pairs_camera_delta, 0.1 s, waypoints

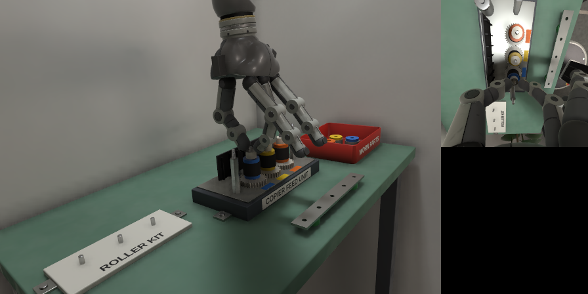R 53 -11 582, 13 96 26, 74 8 -67, 11, tips 0 -17 173, 30 113 166, 0 18 177, -30 114 165. Camera 276, -9 -95 -30

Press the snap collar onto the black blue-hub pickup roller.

position x=+0 y=+3 z=+1 rotation rx=+0.2 ry=+0.5 rz=+0.2 grip=+12 thumb thumb_x=+0 thumb_y=-8 thumb_z=+2 index index_x=+0 index_y=+8 index_z=-6 middle middle_x=+0 middle_y=+4 middle_z=+1 ring ring_x=+0 ring_y=+7 ring_z=-5
